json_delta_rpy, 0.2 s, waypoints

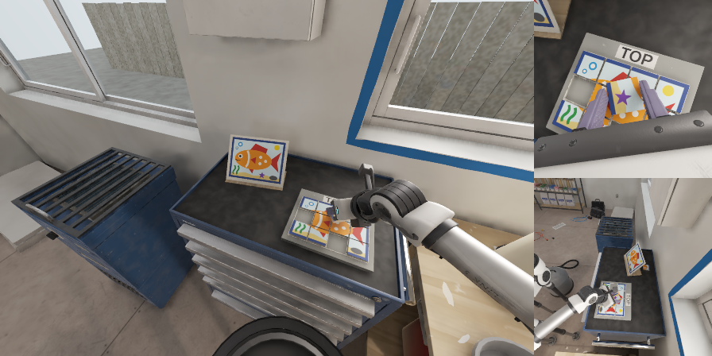R 639 -150 1026, 57 17 -81, 28 -96 0, 49. Base. Camera 253 11 1469, 74 9 -66, 13 -99 0

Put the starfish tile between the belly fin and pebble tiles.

{"arm": {"position": {"x": -14.8, "y": 0.9, "z": -0.9}, "rotation": {"roll": 0.0, "pitch": 0.5, "yaw": 10.5}, "grip": 0.35}, "base": {"forward": -0.1, "left": 0.0, "turn_left": 0.0}}
